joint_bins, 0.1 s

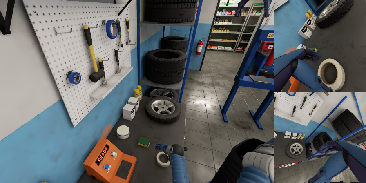R joints 162 7 -95 52 -62 110 -132, 437 53 992, 0 0 -100, 100 0 0, 116, tips 15 -27 139, 23 111 142, 6 111 142, -11 111 137. L joints -42 63 39 141 49 -70 38, 410 501 61, 0 0 -100, -100 -7 0, 116, tips 15 27 139, 24 -111 142, 6 -111 142, -11 -112 138. Torso joints 400. Camera -11 925 1023, 76 -35 -54, -43 -90 -1

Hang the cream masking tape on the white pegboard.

128 128 128 128 128 128 128 255 128 128 128 128 128 128 128 128 128 128 128 128 128 128 126 127 126 130 128 255 128 128 128 128 128 128 128 128 128 128 128 128 128
